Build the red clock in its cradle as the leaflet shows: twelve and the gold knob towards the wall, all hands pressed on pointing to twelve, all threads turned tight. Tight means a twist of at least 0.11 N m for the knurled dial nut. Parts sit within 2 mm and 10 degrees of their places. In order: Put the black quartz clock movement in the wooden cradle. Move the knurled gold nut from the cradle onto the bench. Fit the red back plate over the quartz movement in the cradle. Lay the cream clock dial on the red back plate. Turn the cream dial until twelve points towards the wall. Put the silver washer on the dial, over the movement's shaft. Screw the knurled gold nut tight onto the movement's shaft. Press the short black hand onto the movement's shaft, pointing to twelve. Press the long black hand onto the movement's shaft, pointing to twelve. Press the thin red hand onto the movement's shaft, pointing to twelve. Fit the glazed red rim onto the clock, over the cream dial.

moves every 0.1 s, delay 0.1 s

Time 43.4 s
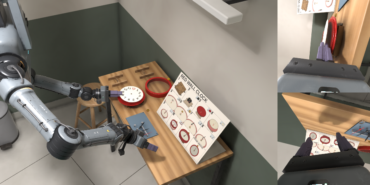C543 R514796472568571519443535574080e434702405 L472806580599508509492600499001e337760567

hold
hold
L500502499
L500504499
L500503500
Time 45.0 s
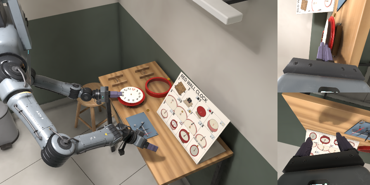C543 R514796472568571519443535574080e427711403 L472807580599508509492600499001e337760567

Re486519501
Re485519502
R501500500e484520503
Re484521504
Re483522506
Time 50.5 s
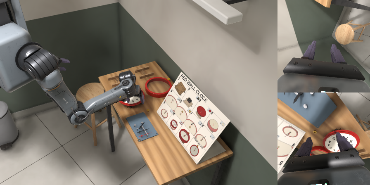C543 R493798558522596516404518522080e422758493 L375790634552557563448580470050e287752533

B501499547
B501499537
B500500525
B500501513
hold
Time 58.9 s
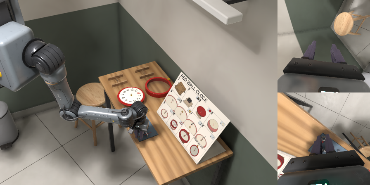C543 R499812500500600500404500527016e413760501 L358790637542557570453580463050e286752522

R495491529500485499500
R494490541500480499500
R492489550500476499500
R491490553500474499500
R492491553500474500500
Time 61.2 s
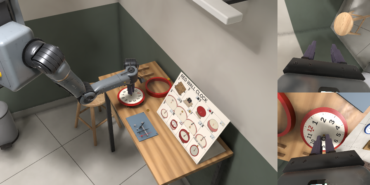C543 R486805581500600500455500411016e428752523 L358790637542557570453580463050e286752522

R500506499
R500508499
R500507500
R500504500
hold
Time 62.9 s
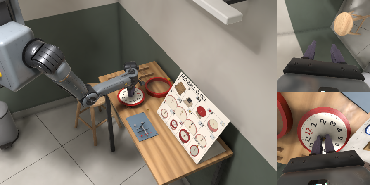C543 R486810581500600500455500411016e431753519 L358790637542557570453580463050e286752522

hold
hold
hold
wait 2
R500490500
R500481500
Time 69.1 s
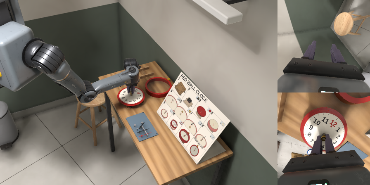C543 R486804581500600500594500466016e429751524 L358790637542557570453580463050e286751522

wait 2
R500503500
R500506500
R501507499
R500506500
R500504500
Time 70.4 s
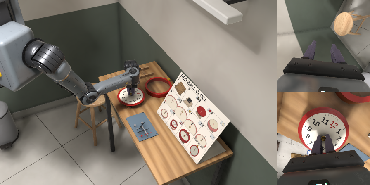C543 R486808581500600500594500466016e431752521 L358790637542557570453580463050e286751522

hold
hold
R500501500500523500500
R500501500500545500500
R500501500500553500500
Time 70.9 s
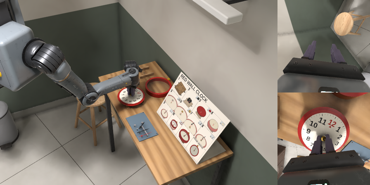C543 R486809581500600500583500445016e431752520 L358790637542557570453580463050e286751522

R500501500500554500500
R500501499500555500500
R500501499500554500500
R500501499500554500500
R500501499500554500500
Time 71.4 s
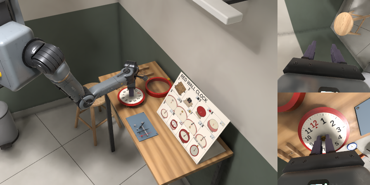C543 R486809581500600500497500400016e427755517 L358790637542557570453580463050e286752522

R500501499500554500500
R500501499500554500500
R499501499499554500500
R499501499499554500500
R499501499500554500500
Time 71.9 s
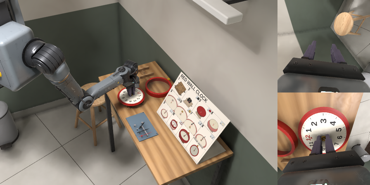C543 R486809581500600500413500451016e425756514 L358790637542557570453580463050e286752522

R499501499500553500500
R500501499500553500500
R500501500500553500500
R500501500500554500500
R500501500500554500500
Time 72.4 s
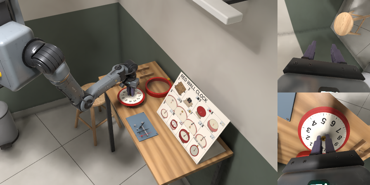C543 R486809580500600500413500549016e426756513 L358790637542557570453580463050e286751522

R500501500500553500500
R500500500500553500500
R500500500500553501500
R500500500500554500500e508495511
R500500500500554500500
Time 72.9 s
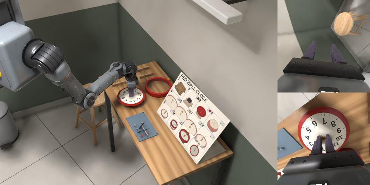C543 R486809580500600500497500600016e428755516 L358790637542557570453580463050e286752522

R500500500500553500500
R500500500500553500500
R500500500500553500500e503495509
R500500500500553500500e501498504
R500500500500554500500e500500501
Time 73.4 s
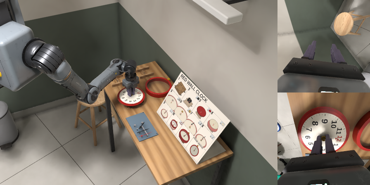C543 R486809581500600500584500555016e432751521 L358790637542557570453580463050e286751522

R500500500500554500500e500500500
R500500500500554500500e500500500
R500500500500554500500e500501500
R501500500500553500500e500500500
R501500500500554500500e500500500
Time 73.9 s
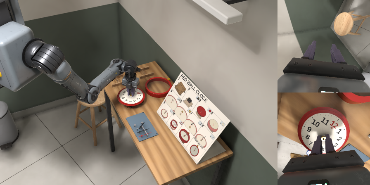C543 R486809581500600500590500457016e432751522 L358790637542557570453580463050e286752522

R500500500500550500510e500500501
R500500500500531500500
R500500500500511500500
hold
hold
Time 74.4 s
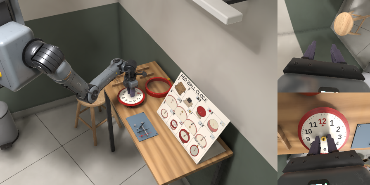C543 R486809581500600500551500414026e432751522 L358790637542557570453580463050e286752522

hold
R500501500500477500500
R500501500500455500500
R499501499500447500500
R500500499500446500500
R500500500500446500500
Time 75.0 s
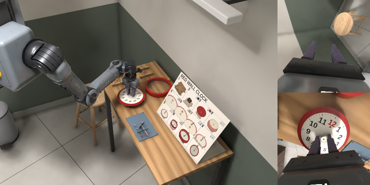C543 R486809580500600500593500463026e430753519 L358790637542557570453580463050e286752522

R500500500501447500500
R500500500501447500500
R500500500500447500500
R500500500500446500500
R500500500500446500500
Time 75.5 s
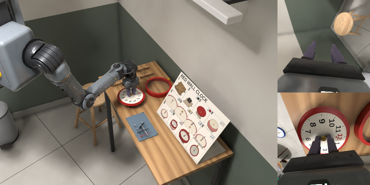C543 R486809580500600500580500560026e427755515 L358790637542557570453580463050e286752522

R500500500500447500500
R500500500500447500500
R500500500500447501500
R500500500500447501500
R500500500500447500500
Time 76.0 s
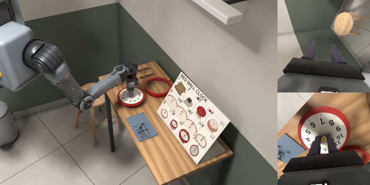C543 R486809580500600500491500600026e425756513 L358790637542557570453580463050e286752522

R500500500501447500500
R500500500500446500500
R500500501500446500500
R500500500500447500500
R500500500500447500500
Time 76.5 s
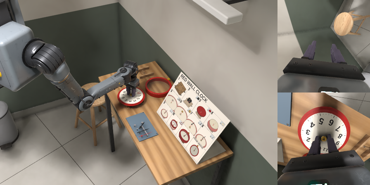C543 R486809581500600500410500544026e425756515 L358790637542557570453580463050e286752522

R500500500500446500500e507495509
R500500500500447500500
R500500500500447500500
R500500500500447501500
R500500500500447501500
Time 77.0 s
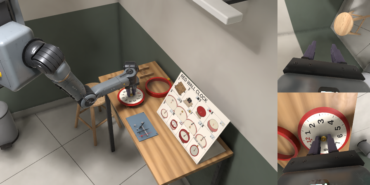C543 R486809580500600500416500446026e429754518 L358790637542557570453580463050e286752522

R500500500500447500500
R500500500500446500500e506497503
R500500500500446500500e501499501
R499500500500447500500e499500500
R500500500500447500500e500500500
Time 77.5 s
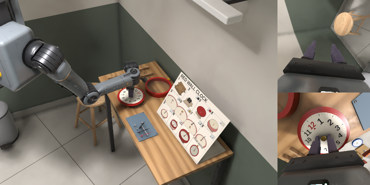C543 R486809580500600500503500400026e433751521 L358790637542557570453580463050e286752522

R500500500500446500500e500500500
R501500500500446500500e499501499
R500500500500446500500e499501499
R500500500500450500474e501500500
R500499500501469500500
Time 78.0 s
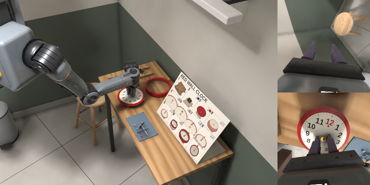C543 R486809580500600500586500449026e433751521 L358790637542557570453580463050e286752522

R500499500501489500500
hold
hold
hold
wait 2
R500501500500523500500
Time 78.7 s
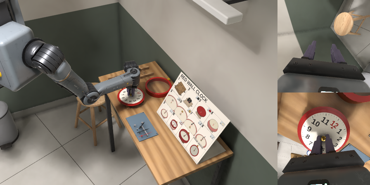C543 R486809580500600500594500466016e433751521 L358790637542557570453580463050e286752522

R500501500499546500500
R500500500500553500500
R500500500500553500500
R500500500500554500500
R500500500500554500500
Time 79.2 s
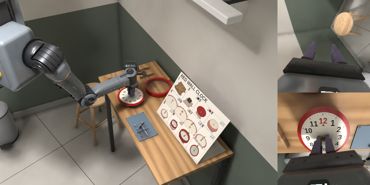C543 R486809581500600500546500411016e429754518 L357790637542557570453580463050e286752522

R500500500500554500500
R500500500500553500500
R500500500500553500500
R500500499500553500500
R500500499499554500500
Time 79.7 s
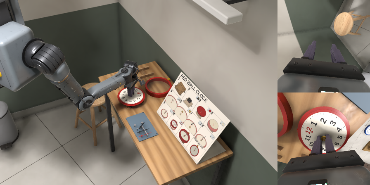C543 R486809581500600500448500415016e425755515 L358790637542557570453580463050e286752522

R500500500499554500500
R500500500500553500500
R500500500500553500500
R500500499500553500500
R500500499500554500500
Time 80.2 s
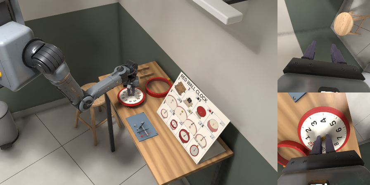C543 R486809581500600500400500500016e425756514 L358790637542557570453580463050e286752522

R500500500500554500500
R500500500500553500500
R500500500500553501500
R500500500500554501500
R500500500500554500500
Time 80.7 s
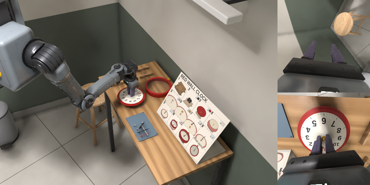C543 R486809581500600500448500586016e427755514 L358790637542557570453580463050e286752522

R500500500500553500500e508495509
R500500500500553500500
R500500500500553500500
R499500500500553500500
R499500500500553500500
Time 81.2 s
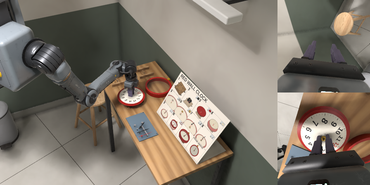C543 R486809581500600500546500589016e430753519 L358790637542557570453580463050e286752522

R500500500500554500500e502497506
R500500500500554500500e501499501
R500500500500554500500e500500500
R500500500500553500500e500500499
R500500500500553500500e500500499
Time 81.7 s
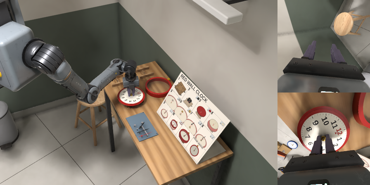C543 R486809581500600500600500506016e432751522 L358790637542557570453580463050e286752522

R500500500500554500500e500500500
R500500500500554500500e500500500
R500500500500550500510e500500500
R500500500500531500509
R500500500500511500500
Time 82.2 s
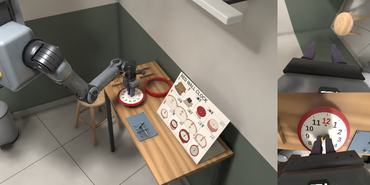C543 R486809581500600500560500420016e432751522 L358790637542557570453580463050e286752522

hold
hold
hold
hold
hold
R500500500500477500500
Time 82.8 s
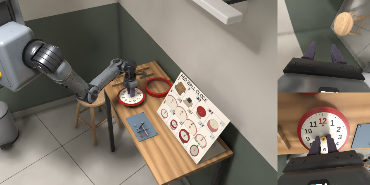C543 R486809581500600500552500414025e432751522 L358790637542557570453580463050e286752522

R500500500500455500500
R500500499500447500500
R500500499500446500500
R500500500500447500500
R500500500501447500500
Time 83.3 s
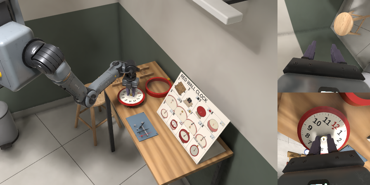C543 R486809580500600499598500483025e430754518 L358790637542557570453580463050e286752522

R500500500501446500500
R500500500500446500500
R500500500500447500500
R500500500500447500500
R500500500500447500500
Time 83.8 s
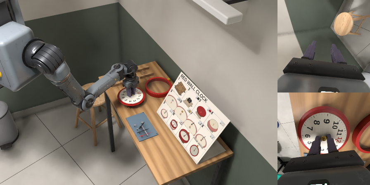C543 R486809580500600500566500575025e427756514 L358790637542557570453580463050e286752522

R500500500500447501500
R500500500500447501500
R500500500501447500500
R500500500501446500500
R500500500500447500500
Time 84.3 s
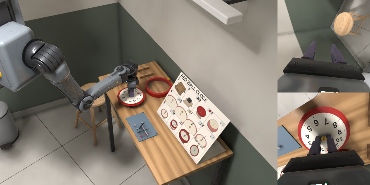C543 R486809580500600500471500596025e425756513 L358790637542557570453580463050e286752522

R500500501500447500500
R500500500500447500500
R500500500500446500500
R500500500500446500500
R500500501500446500500e508495508
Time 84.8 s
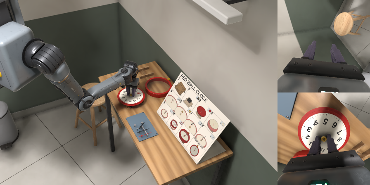C543 R486809580500600500403500524025e426756515 L358790637542557570453580463050e286752522

R500500500500447500500
R501499500500447500500
R500500500500447500500
R500500500500447500500
R500500500500447500500
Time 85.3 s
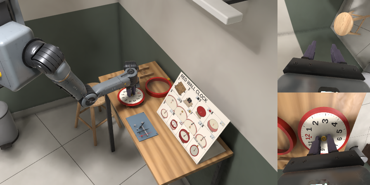C543 R486809581500600500429500430025e430753519 L358790637542557570453580463050e286752522

R500500500500446500500e506496505
R500500500500446500500e501499502
R499500500500447500500e499500501
R500500500500447500500e499500500
R501500500500446500500e500500500
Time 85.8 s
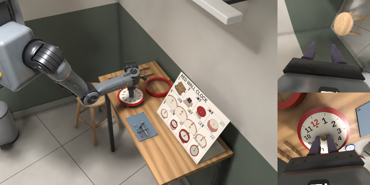C543 R486809581500600500522500403025e433751521 L357790637542557570453580463050e286752522

R500500500500446500500e500500500
R500500500500446500500e499500500
R500500500500450500500e500500500
R500500500500469500500
R500500500500489500500
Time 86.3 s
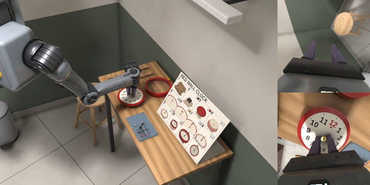C543 R486809581500600500593500462025e433751521 L358790637542557570453580463050e286752522

hold
R500500500500500500475
hold
hold
hold
hold
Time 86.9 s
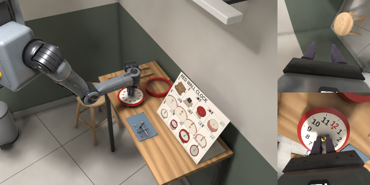C543 R486809581500600500594500466017e433751521 L358790637542557570453580463050e286752522

hold
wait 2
R500500500500523500500
R500500500500546500500
R500500500500554500500
R500500500500553500500
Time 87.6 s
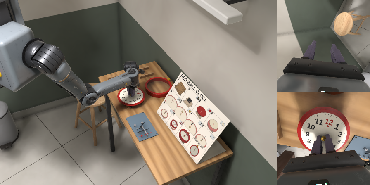C543 R486809581500600500570500429016e431752520 L357790637542557570453580463050e286752522

R500500500500553500500
R500500500500554500500
R500500500500554500500
R500500500499553500500
R500500500499553500500
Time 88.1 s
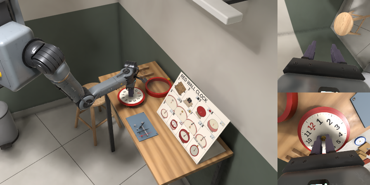C543 R486809581500600500476500403016e426755516 L358790637542557570453580463050e286752522

R500500499500553500500
R500500499500553500500
R500500500500554500500
R500500500499554500500
R500500500500553500500
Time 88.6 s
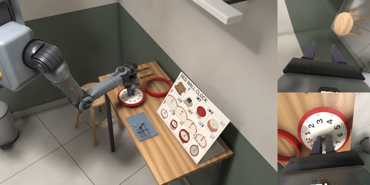C543 R486809581500600500405500470016e425756514 L358790637542557570453580463050e286752522

R500500500500553500500
R500500499500554500500
R500499500500554500500
R500499500500553500500
R500500500500553501500
